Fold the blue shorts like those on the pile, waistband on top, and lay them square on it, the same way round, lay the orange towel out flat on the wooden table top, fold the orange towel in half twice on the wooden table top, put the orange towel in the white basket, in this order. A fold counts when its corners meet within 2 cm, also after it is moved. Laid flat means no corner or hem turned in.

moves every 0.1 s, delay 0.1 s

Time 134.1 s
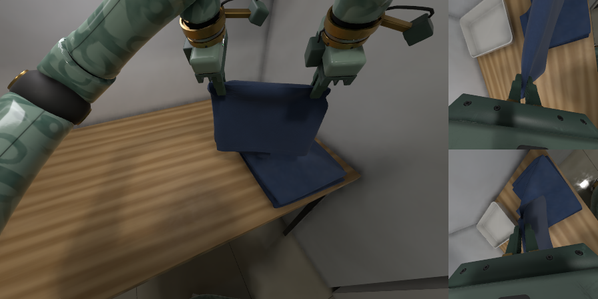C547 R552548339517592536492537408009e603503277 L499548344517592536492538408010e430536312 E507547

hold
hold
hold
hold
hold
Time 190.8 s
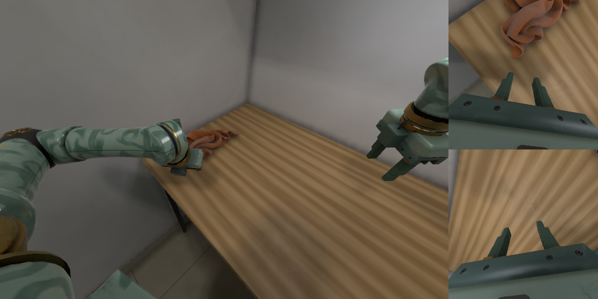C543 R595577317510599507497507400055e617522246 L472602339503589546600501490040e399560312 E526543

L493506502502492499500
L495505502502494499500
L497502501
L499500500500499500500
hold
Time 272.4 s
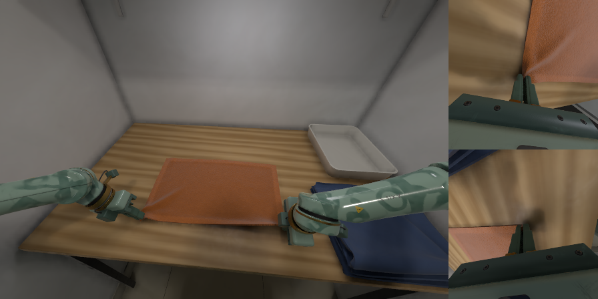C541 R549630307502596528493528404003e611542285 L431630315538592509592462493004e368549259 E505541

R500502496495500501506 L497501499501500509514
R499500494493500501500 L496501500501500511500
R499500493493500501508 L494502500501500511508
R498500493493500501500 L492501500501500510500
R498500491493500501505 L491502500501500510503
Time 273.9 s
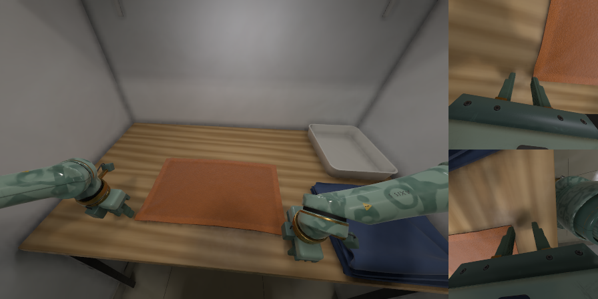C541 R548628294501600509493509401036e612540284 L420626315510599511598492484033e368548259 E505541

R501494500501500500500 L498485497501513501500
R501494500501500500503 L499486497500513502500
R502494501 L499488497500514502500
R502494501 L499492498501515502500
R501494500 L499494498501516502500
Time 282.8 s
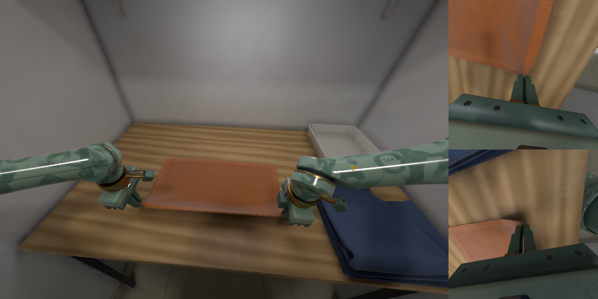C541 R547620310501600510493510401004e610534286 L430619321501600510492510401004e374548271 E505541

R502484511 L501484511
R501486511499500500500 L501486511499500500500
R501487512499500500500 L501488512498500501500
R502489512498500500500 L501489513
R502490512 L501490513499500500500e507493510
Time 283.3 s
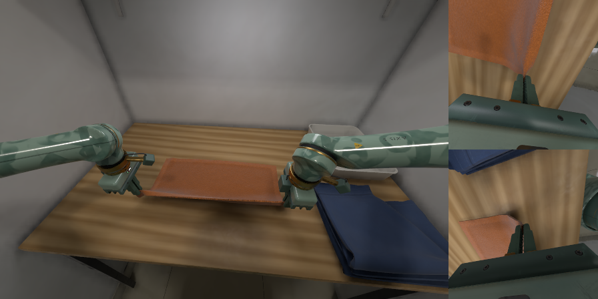C541 R548611317500600508493508401004e610530285 L430611327501600507492507401004e377545275 E505541

R501491513499500500500 L501491513498500500500
R501492513499500500500 L501492513
R502493513498500500500 L501494512499500501500
R502494512 L501494511499500501500
R502496510499500500500 L501495510499500500500
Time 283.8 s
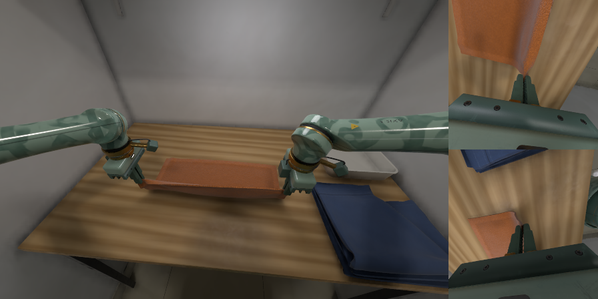C541 R548607323500600505493505400004e607528286 L431607333501600505492505400004e380542280 E505541

R501497507 L501497508
R500498504 L500499504
hold
hold
hold
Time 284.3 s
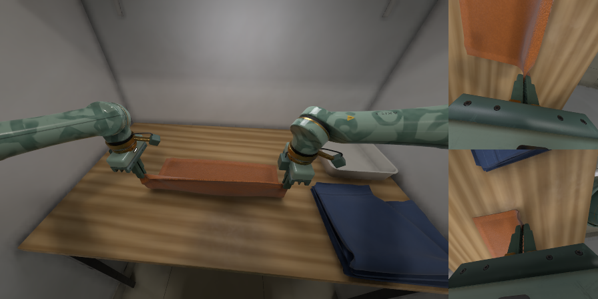C541 R549606328500600504493504400004e606527287 L431605338501600504492504400004e382542283 E505541

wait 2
B502500500
B505500500
R501500500 B509500500
B514500500
B517500500
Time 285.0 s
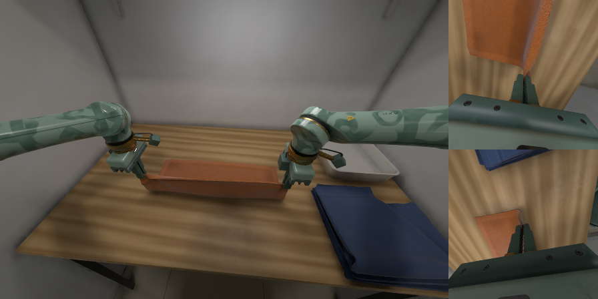C541 R549606328500600504493504400004e606527287 L431605338501600504492504400004e382542282 E505541

B519500500
B521499500
B521499500
L500499500 B520500500
B518500499
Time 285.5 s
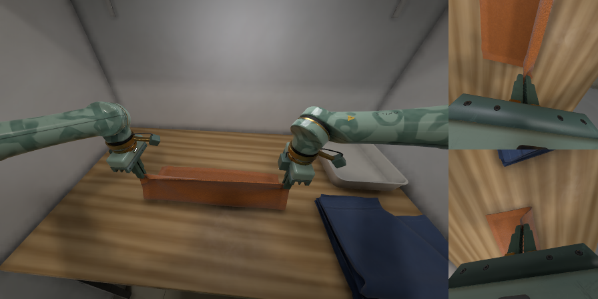C541 R549606327500600504493504400004e606527286 L431605337501600504492504400004e382542281 E505541

B514500500
B511500500
B507500500
hold
hold
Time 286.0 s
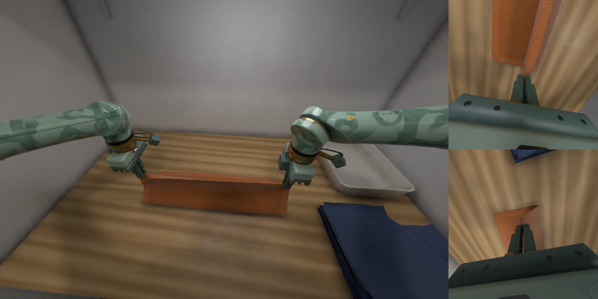C541 R549606327500600504493504400004e606527287 L431605337501600504492504400004e382542282 E505541

hold
hold
hold
hold
hold
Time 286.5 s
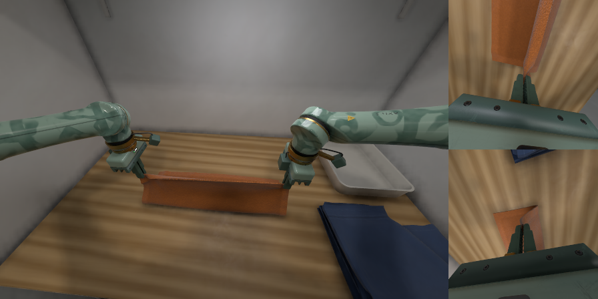C541 R549606327500600504493504400004e606527287 L431605337501600504492504400004e382542283 E505541

hold
hold
R500500502499500500500 L501500502499500500500
R501501505 L501501505
R501502507498500500500 L501502507498500501500
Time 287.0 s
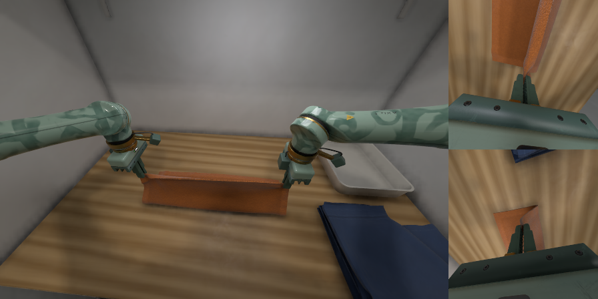C541 R549606328500600503493503400004e606528287 L432605338501600503492503400004e383542283 E505541

R501502509497500500500 L501502508497500501500
R501502510497500500500 L501502509497500500500
R501503510497500500500 L502504510497500500500
R502504510497500500500 L502504511497500501500
R502505511496500500500 L501505511496500501500
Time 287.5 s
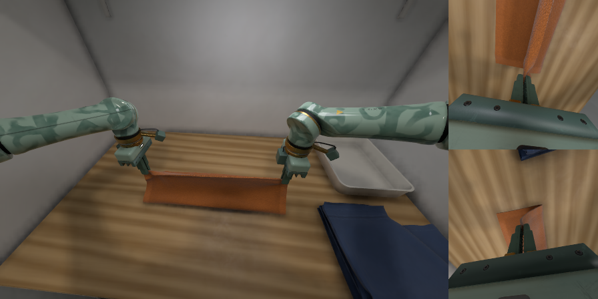C541 R549607333500600498493498400004e603529290 L432607343501600498492498400004e387543288 E505541

R502506512496500501500 L501506511496500501500
R501506511496500501500 L501507511496500501500
R502507511496500500500 L501507511496500501500
R501508511496500500500 L501508511496500500500
R501510511496500500500 L501510511497500500500
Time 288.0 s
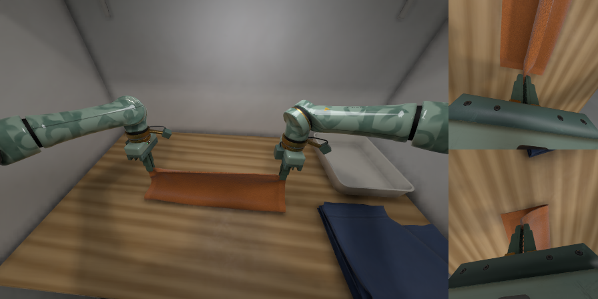C541 R550611339499600490493490401004e597533294 L433611349499599490492490401004e395545294 E505541

R501511511496500500500 L501511511497500501500
R501512511496500500500 L501511510496500501500
R502512510496500500500 L501511509496500501500
R502512508496500500500 L501512508497500501500
R501511507497500500500 L500512508497500501500
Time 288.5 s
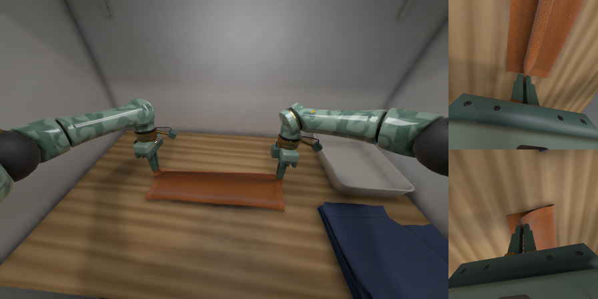C541 R550617346499598482493482402004e588539298 L433617355499598482492482402004e405549300 E505541

R500512506497500500500 L500511507497500500500
R501512506497500500500 L500511505497500500500
R501511505498500500500 L500511505498500501500
R501510503498500500500 L501510504498500501500
R501510503498500500500 L501509503498500501500
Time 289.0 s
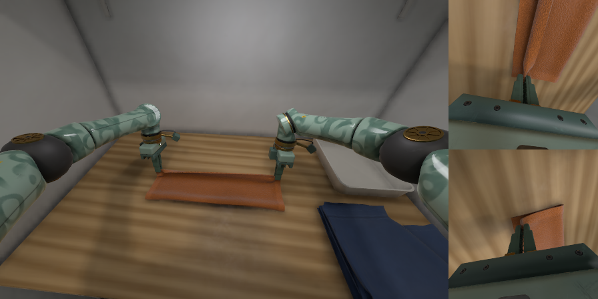C541 R551624349498597476493476403004e580545300 L434624359498597476492476403004e414554304 E505541

R500509502498500500500 L500509502498500500500
R500507502498500500500 L499508502498500500500
R500506501 L500505501
R500504500499500500500 L500503500
hold
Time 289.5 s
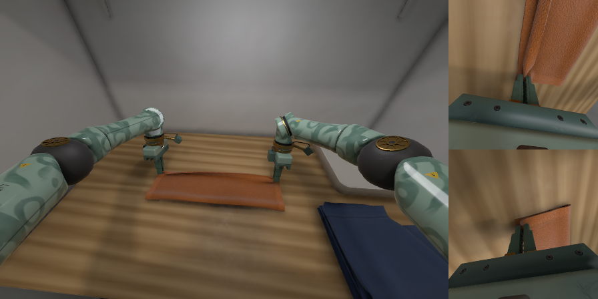C541 R551629351498596473493473404004e573551301 L434628360498596473493473404004e422557306 E505541

hold
R501499499
hold
hold
hold
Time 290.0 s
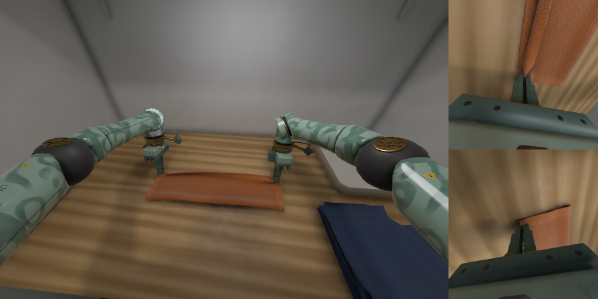C541 R551629351498596472493472404004e573551301 L434629360498596473493473404004e423557306 E505541

R500502499 L500501498
R501503499500500500510 L500502497500500500510
R501502500502500500506 L500502498501500500506
R501501502504500499505 L501501501503500500515
R500500504506500499500 L501500503506500500500
R500500506506500499514 L500500505507500499508
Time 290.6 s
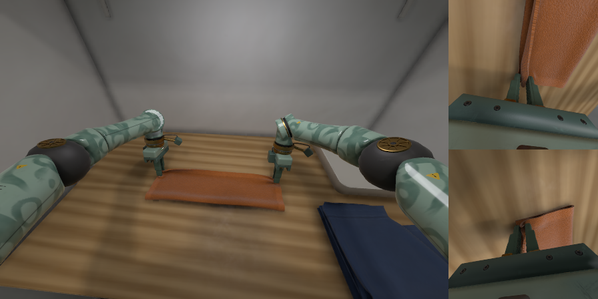C541 R551630351498597475493475403012e574551300 L434630360498597475493475403019e420557305 E505541

R500500507506500500500 L501500507506500499500
R501500508505500500504 L501500508505500499503
R502500510505500500500 L502500509504500499500
R501499510505500500500 L501500510504500500500
R501498509504500499500 L501499510504500500500
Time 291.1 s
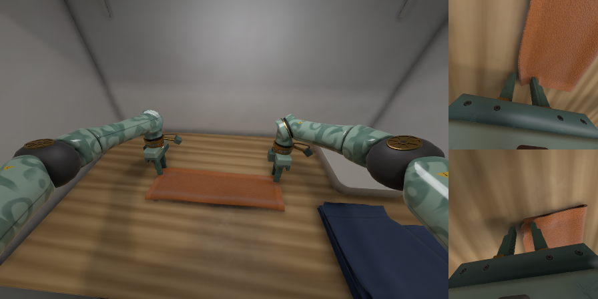C541 R551631355499599484493484402031e577550300 L434630363499599485493485401030e417557304 E505541

R501497509503500499500 L501497509504500500500
R500493507502500500500 L500492507503500500500
R500488505502500500503 L501488505502500500504
R501486502502500500500 L500487502502500500500
R502487499502500500500 L498487500e491489498
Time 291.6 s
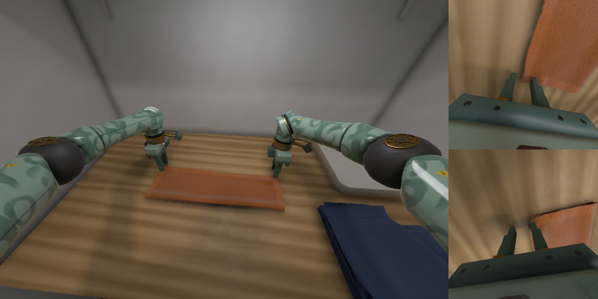C541 R552628360499600491493491401033e576549300 L435627368499600491493491401033e419556305 E505541

R502487497 L496486498502500499500
R502485496501500500503 L496486497502500499503
R503484495502500500500 L495485496
R503484494502500500500 L495485495502500500500
R504485493502500500500 L495485494
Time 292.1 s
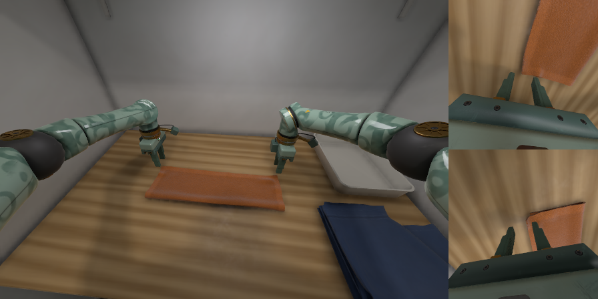C541 R553621359499600493493493400037e582542299 L433621368500600494492494400037e412551303 E505541

R504486492502500500504 L494486493502499500504
R505487492502499500500 L493487493502499500500
R506488491502498499500 L492488492502498500500
R506489489502497499500 L492489491502497499500
R506489488503497500500 L492490490502497499500
